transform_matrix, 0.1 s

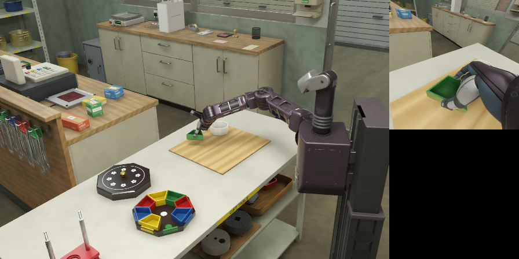R 596 -496 85, 49 2 -87, -3 -100 -4, 36, tips 12 6 105, 12 72 105, 5 37 56, -8 34 51, -18 33 46. Base. Camera 220 1241 1013, 19 -87 -46, -98 -19 -5
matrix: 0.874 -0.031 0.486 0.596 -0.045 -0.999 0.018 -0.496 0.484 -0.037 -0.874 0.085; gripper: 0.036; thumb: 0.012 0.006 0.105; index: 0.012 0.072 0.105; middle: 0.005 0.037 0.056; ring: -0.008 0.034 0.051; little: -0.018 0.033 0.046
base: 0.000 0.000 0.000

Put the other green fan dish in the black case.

matrix: 0.875 -0.005 0.484 0.595 -0.023 -0.999 0.031 -0.470 0.484 -0.038 -0.874 0.104; gripper: 0.021; thumb: 0.014 0.025 0.103; index: 0.014 0.054 0.104; middle: 0.005 0.037 0.054; ring: -0.008 0.034 0.049; little: -0.018 0.034 0.044
